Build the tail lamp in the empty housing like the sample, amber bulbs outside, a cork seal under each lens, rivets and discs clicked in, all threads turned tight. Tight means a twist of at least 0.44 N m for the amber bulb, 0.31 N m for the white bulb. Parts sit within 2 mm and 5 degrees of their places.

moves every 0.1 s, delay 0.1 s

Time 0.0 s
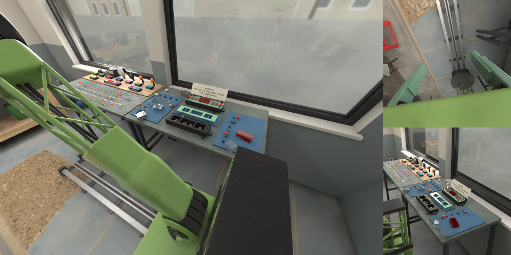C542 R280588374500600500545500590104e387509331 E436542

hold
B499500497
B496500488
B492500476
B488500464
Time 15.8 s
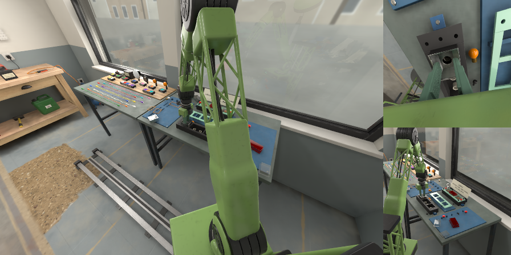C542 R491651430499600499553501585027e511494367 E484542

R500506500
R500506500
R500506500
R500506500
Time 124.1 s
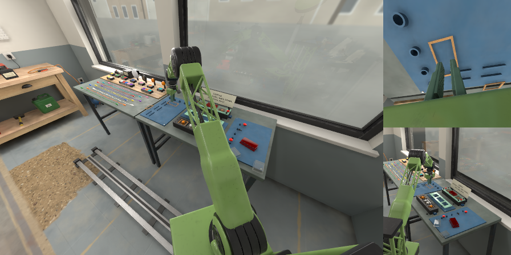C542 R457655511492600502454498411015e494543410 E484542

hold
hold
R499506500501500500500
R498512500
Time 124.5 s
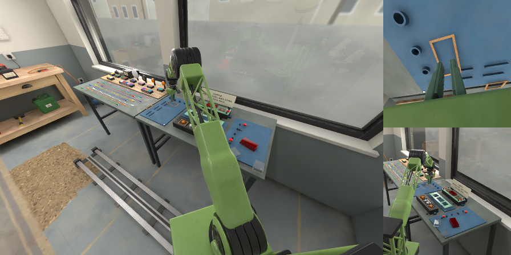C542 R457655511492600503454499411015e494543410 E484542

R498516500501500499500
R499515500
R499513501
R500510501
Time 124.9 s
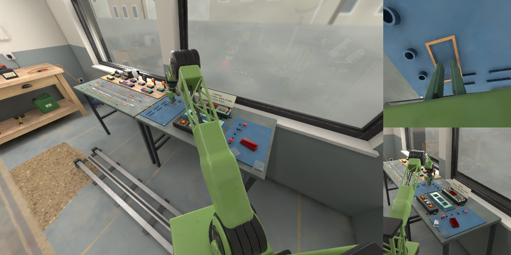C542 R456662512493600504454500411015e493545412 E484542

R500506500
R500502499500500500511
hold
R500500500
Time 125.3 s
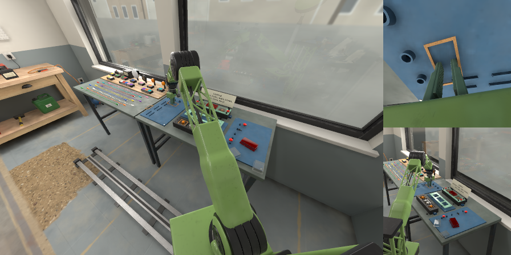C542 R456663512493600504454500411022e493546412 E484542

hold
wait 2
R502490496
R506480488
R516480469498500501500
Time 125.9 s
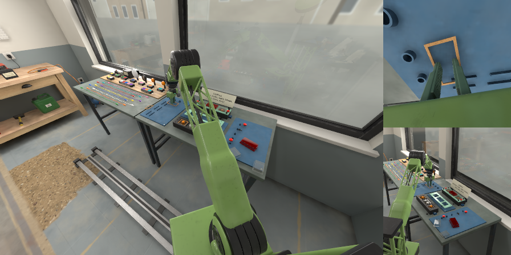C542 R457659509493600504454500411024e494542410 E484542

R526488451496500501500
R531493442496500501500
R531492439496500501500
R531493439496501500500
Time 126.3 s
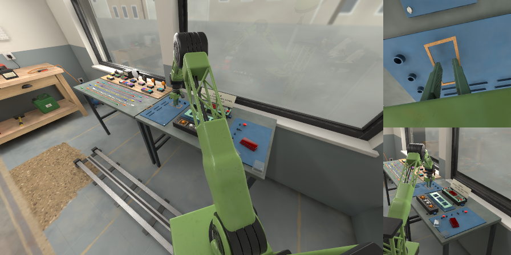C542 R468655490492600500454496411024e499528401 E484542

R532493440497501500500
R532493440497501501500
R532493440497501501500
R531493440498502500500
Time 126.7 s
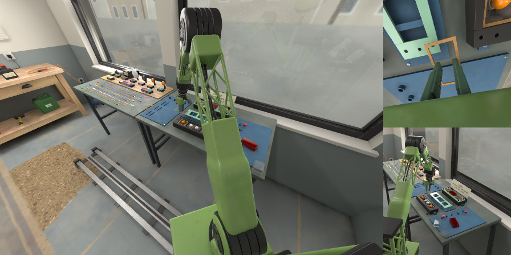C542 R483652461490599496452491412024e510508384 E484542

R531493440498502500500
R532493441498502500500
R531494442498502500500
R530495444499503500500
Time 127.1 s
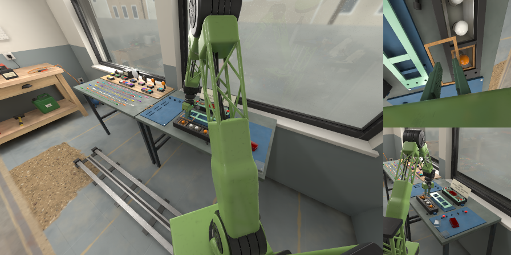C542 R496649435490599494450490414024e518495370 E484542

R527497450
R516504469499501500500
R506510489
hold
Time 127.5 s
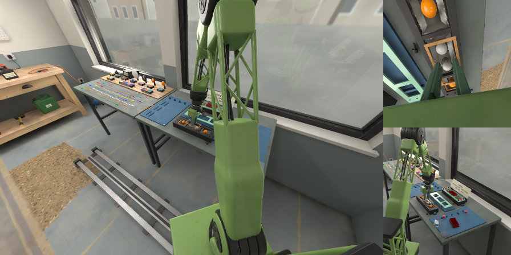C542 R503650421489599494448489415024e522490363 E484542

R500502500
hold
hold
hold
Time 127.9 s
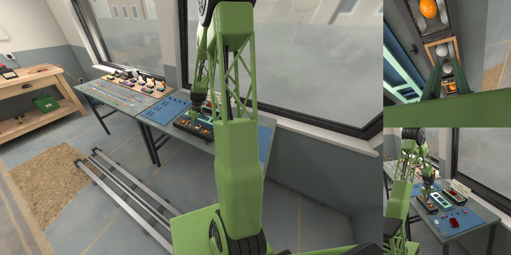C542 R504651421489599494448489415024e522491365 E484542

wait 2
R500502500501500499500
R501505500
R501506500501500498500
R501506500
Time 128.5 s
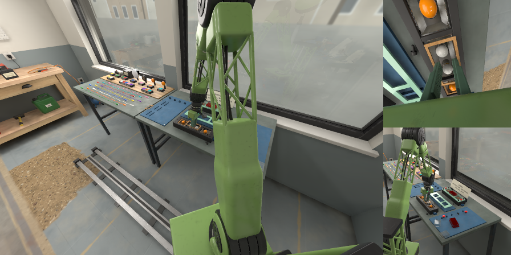C542 R504653421490599495448491415024e521491365 E484542

R500505499
R502505500
R502503501500500499500
R503502501501500497500
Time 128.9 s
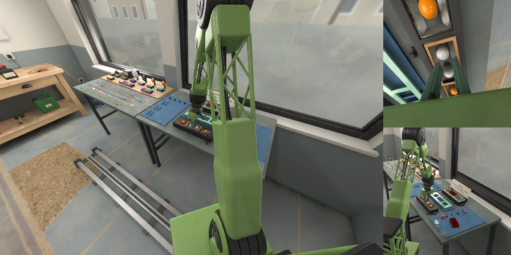C542 R504655421492600495447492415024e521492367 E484542

R502502501503500495500
R501502500503500495500
R500503500503500495500
R499503500
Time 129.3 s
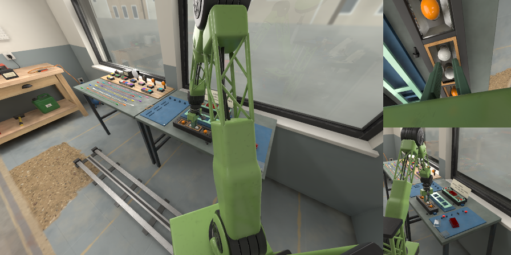C542 R505656422499600499447499415024e518492366 E484542

R499503500
R500503500500501500500
R500503500500501500494
hold
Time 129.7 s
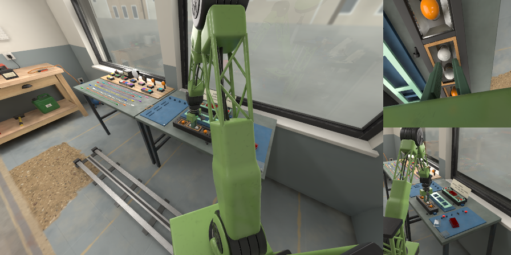C542 R505656422500600500447500415024e518492366 E484542

R499503500
hold
R500499500
R500497500
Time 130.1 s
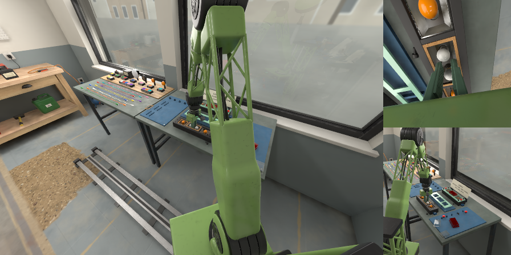C542 R505657422500600500447500415018e517493367 E484542

R500495500
R500494500500500500503
R501494500
R500495500500500500511
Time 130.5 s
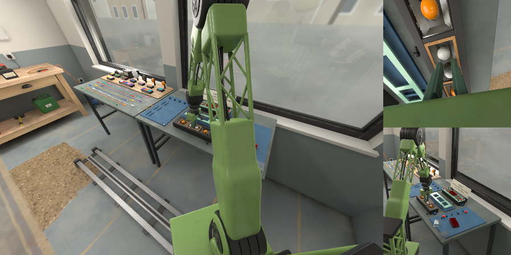C542 R505655422500600500447500415021e518492365 E484542

R500497500
hold
R500501500
R500504500
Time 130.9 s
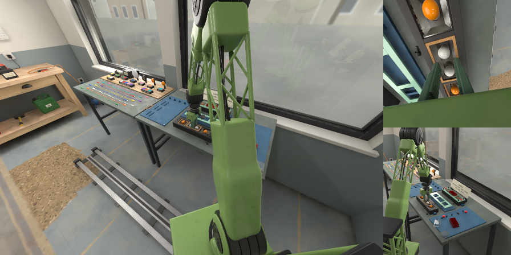C542 R505653422500600500447500415029e518491364 E484542

R500506500
R500507500
R500509500
R500509500
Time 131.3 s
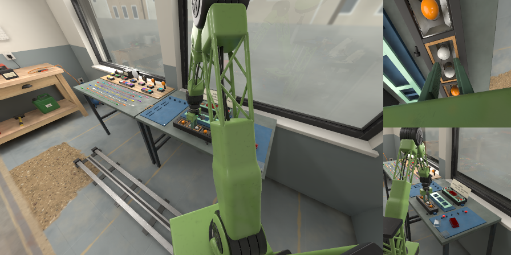C542 R505655422500600500447500415029e518492366 E484542

R500508500
R500509500
hold
R500510500
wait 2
R500498500
R498487502
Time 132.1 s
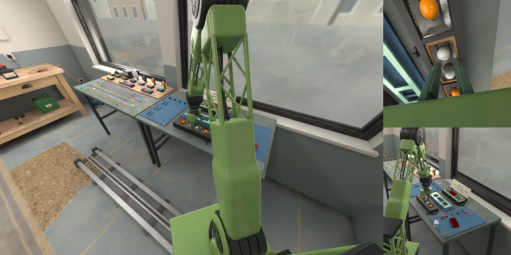C542 R505656422500600500447500415029e518492366 E484542

R485481511498499500500
R470483522497497499497
R458493531495496498500
R453499535495496497500
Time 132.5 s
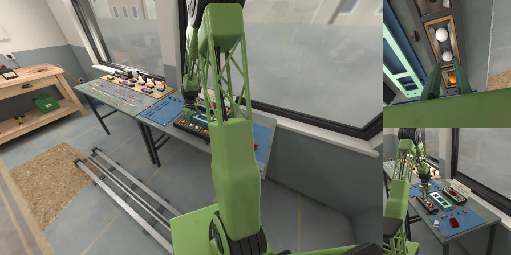C542 R494649430502600495450497414026e512493367 E484542

R451504537495497497500
R450505536496497497500
R451505537496497497500
R451505537496498497500
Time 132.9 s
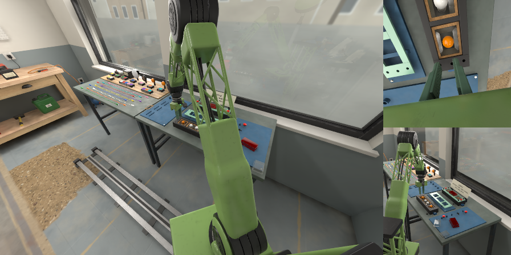C542 R475650444506599489453494412026e501502375 E484542

R451504537497499497500
R451504537498499497500
R451505537498499497500
R451505537499499497500
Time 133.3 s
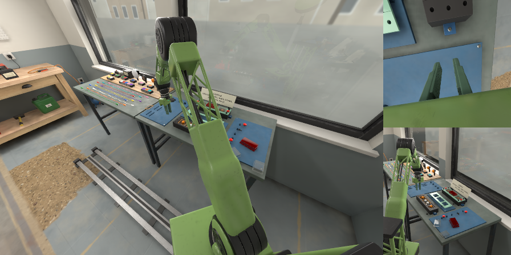C542 R454652460512598484454491411026e487517386 E484542

R451505537499499497500
R451504537500500498500
R451505538501500498500
R451504538502500498500
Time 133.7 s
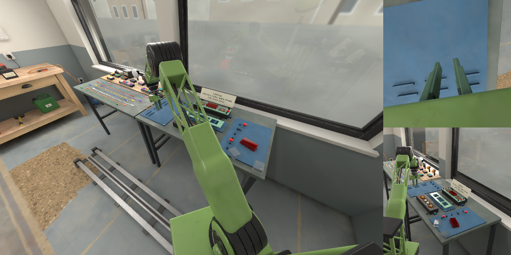C542 R433653476516597483455492411026e473535396 E484542

R452506538502501499500
R455505537503501499500
R461504532504501500500
R467504526504501500500
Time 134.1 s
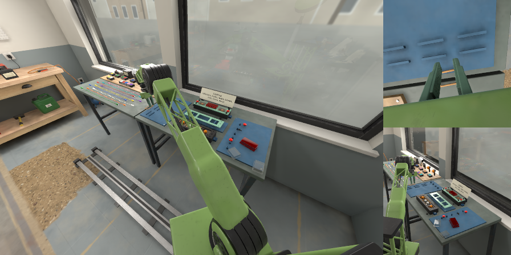C542 R410655493518597486453496412026e457564406 E484542

R477503519503501501500
R484503513502501501500
R492500507
R497501502501500500500
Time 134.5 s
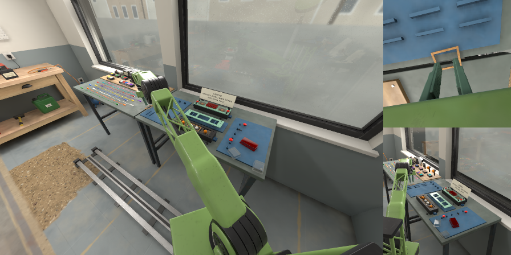C542 R403656499517598489452499412026e453577409 E484542

hold
hold
R502506500
R503512499500500501500
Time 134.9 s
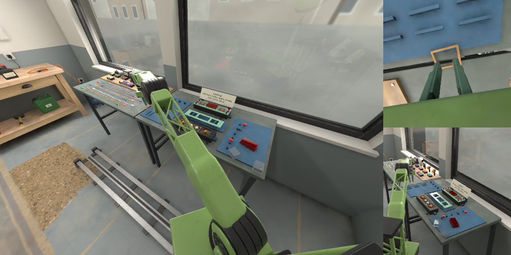C542 R403657499518598490452499412026e453576409 E484542

R503515499
R503515498
R502513499
R502509499
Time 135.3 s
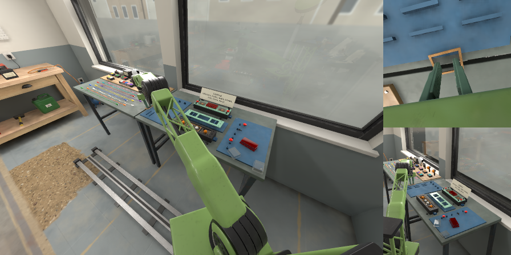C542 R404663498517598489452499412026e453576409 E484542

R501505499
R500502500500500500512
R500500500
hold
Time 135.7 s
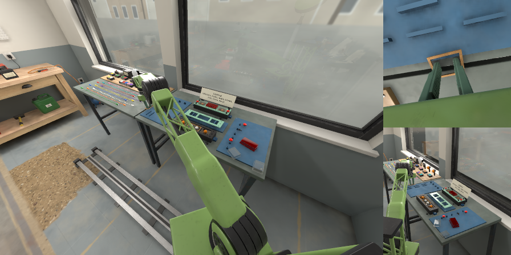C542 R404664498517598489452499412036e453576409 E484542

hold
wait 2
R500488500
R501476499
R507466495499497501500
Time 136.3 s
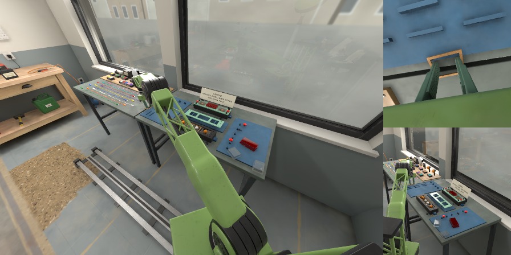C542 R405661498517598489452499412036e454573409 E484542

R516466489496493502500
R529474478494487503500
R538488470492483504500
R545496464491481506500
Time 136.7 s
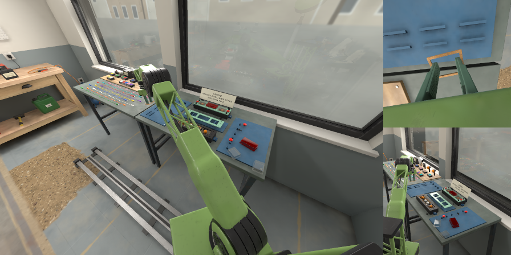C542 R411650493515598487462493408036e459560405 E484542

R548499463492480507500
R549498461493480508500
R549498461494480509500
R549499462496481509500
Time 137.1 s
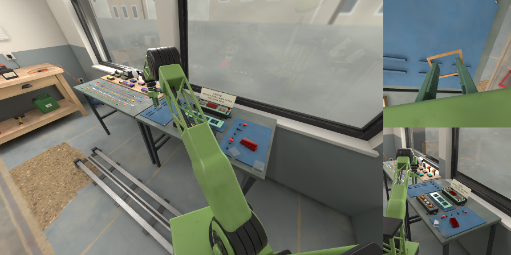C542 R431649477511597479492480402036e473538398 E484542

R550498463497481509500
R549498463498482509500
R549499463498482509500
R549498463500483509500
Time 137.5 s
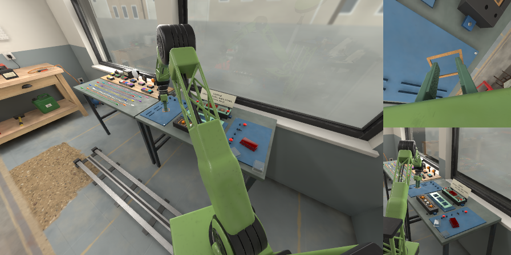C542 R452649461503597477522477405036e488519389 E484542

R549499464501483509500
R549498463502484509500
R548499464503484508500
R549499464504485507500
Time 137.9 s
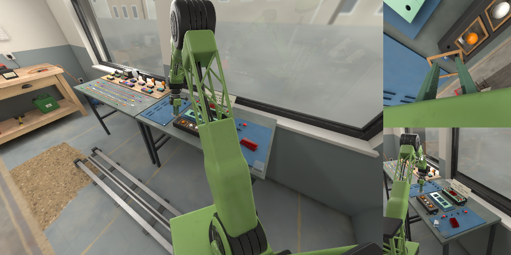C542 R476648443494598479551485415036e506503377 E484542

R549499465504485507500
R550499465505485506500
R549499465506486505500
R549499464507487504500
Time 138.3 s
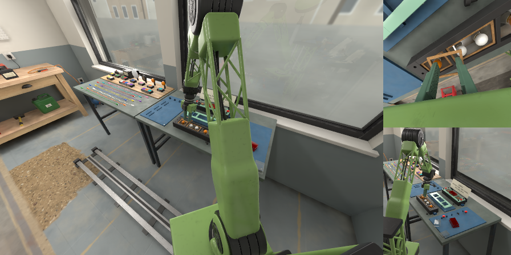C542 R498648427489598485570497428036e521492367 E484542

R550499465507487503500
R547499467507488502500
R542500471506489501500
R528506481504493500500
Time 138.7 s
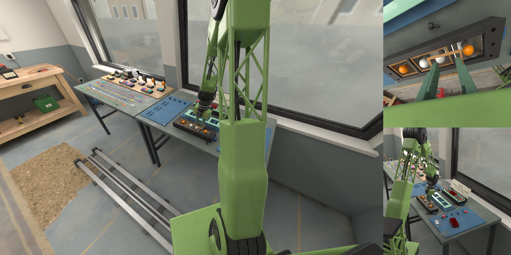C542 R516648414486599493580507441036e531486359 E484542

R513512491502497499500
R503510498
hold
hold
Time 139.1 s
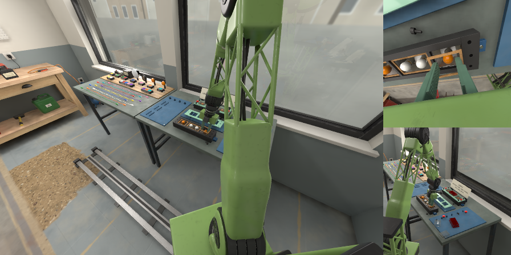C542 R524651409487599496584509447036e535486358 E484542

hold
hold
R500501500
R500503500
R500505500500500499500
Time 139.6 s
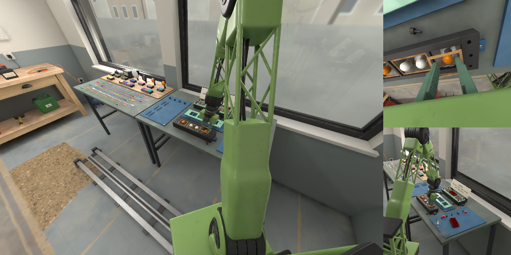C542 R524651409487599496584509447036e535486358 E484542

R500505501501500498500
R500505501501500498500
R501505500
R501505500500500499500
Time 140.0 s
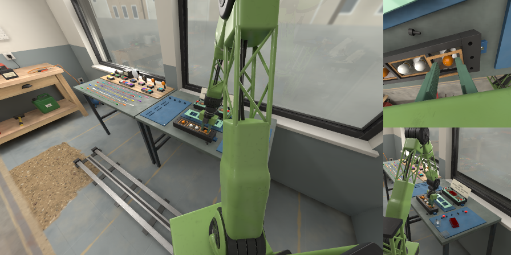C542 R524653409489599497584508447036e534487360 E484542

R502503500
R502502501501500497500
R503502501502500494500
R501503500502500493500
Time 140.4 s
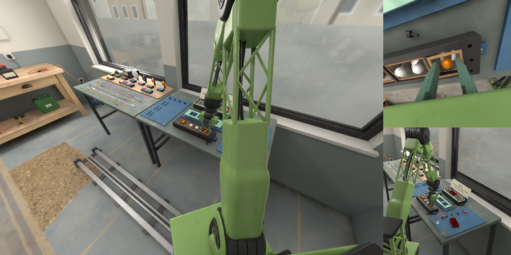C542 R524655409492600497584505447036e532487361 E484542

R501503500502501494500
R500503500502500496500
R499503500501500498500
hold
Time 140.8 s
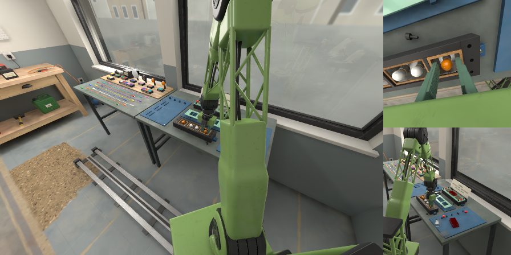C542 R525655409500600500585500447035e530487361 E484542

hold
R500503499499500500492
hold
R499502500500500500497
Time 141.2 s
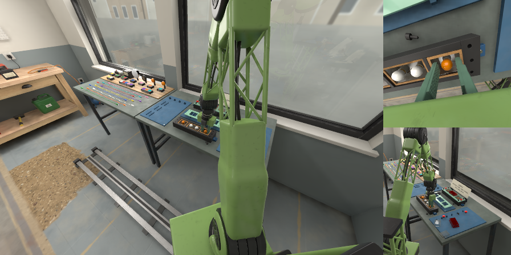C542 R525656409500600500585500447033e530488361 E484542

hold
R500499500
R501497500
R500495500
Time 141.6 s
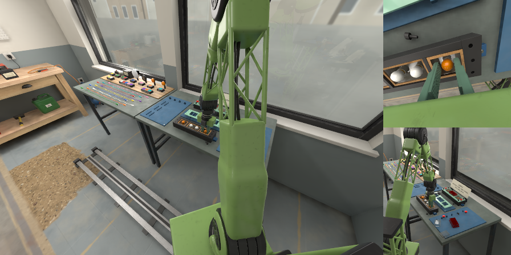C542 R524656409500600500585500447030e530488361 E484542

R500494500
R500494500
R500494500500500501511
R500496500
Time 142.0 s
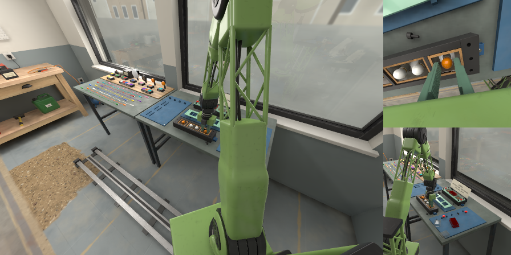C542 R525654409500600500585500447030e530487359 E484542

hold
hold
hold
R500502501
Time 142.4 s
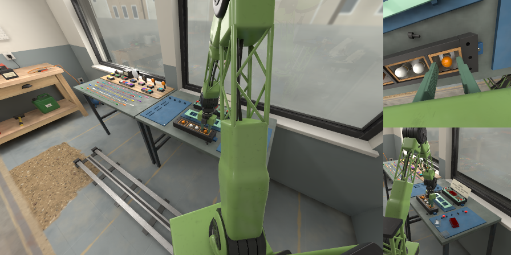C542 R525653409499600500585500447041e530486358 E484542

R500504501
R500506500
R500507500
R500509500
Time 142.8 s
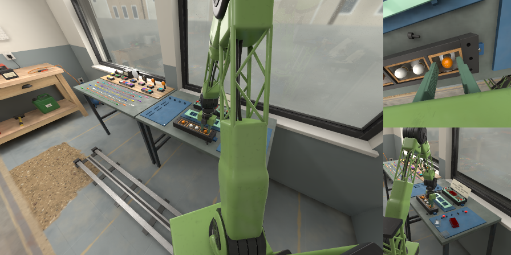C542 R525654410500600500585500447041e530487359 E484542

R500510500
R500509499
R500509499
R500500500
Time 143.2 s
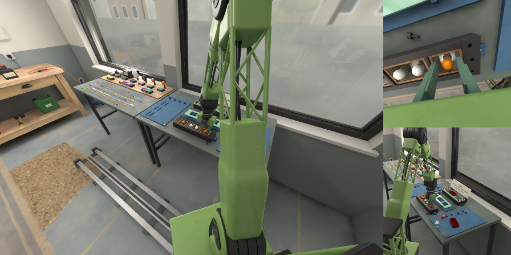C542 R525655410499600500585500447040e530487360 E484542

hold
hold
hold
hold
R500489501
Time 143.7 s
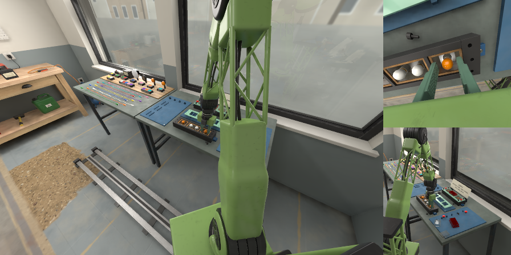C542 R524655410500600500585500447041e530487360 E484542

R500478500
R500475500
R500481501
R500489500
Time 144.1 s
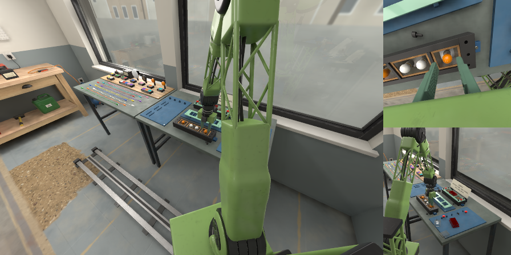C542 R524648410499600500585501447041e531483354 E484542

hold
hold
hold
B496497501
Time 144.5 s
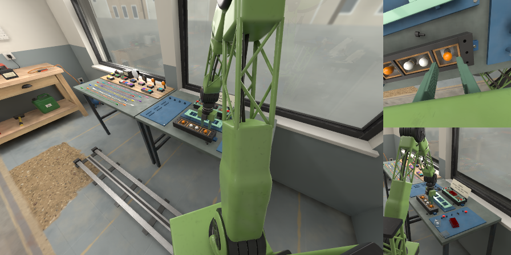C542 R524645410499600500585500447041e531482351 E484542

B489491502
B481483504
B474477505
B467471507
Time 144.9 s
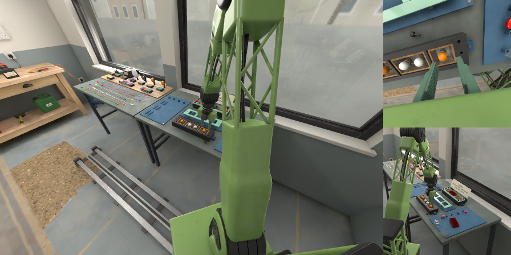C542 R524645410500600500585500447041e531482351 E484542

B462466508
B456462509
B452460510
B450457510
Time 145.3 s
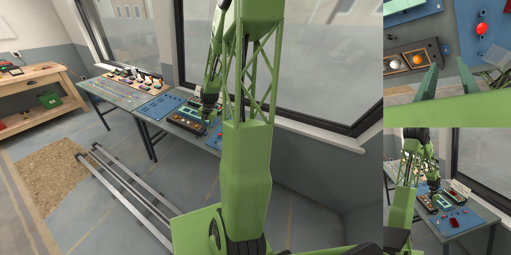C542 R524645409500600500585500447041e531482351 E484542

B448456510
B446457511
B447458511
B450460510
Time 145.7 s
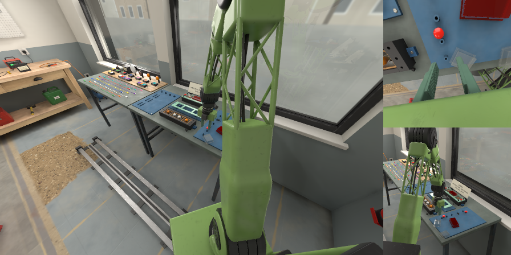C542 R524645410499600500585500447041e531482351 E484542

B453463509
B457467508
B462471507
B468476506
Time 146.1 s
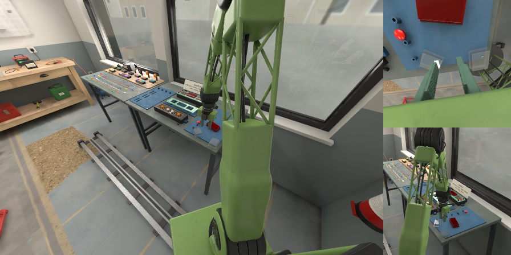C542 R524645410499600500585501447041e531482351 E484542

B475482505
B483488504
B492494502
hold
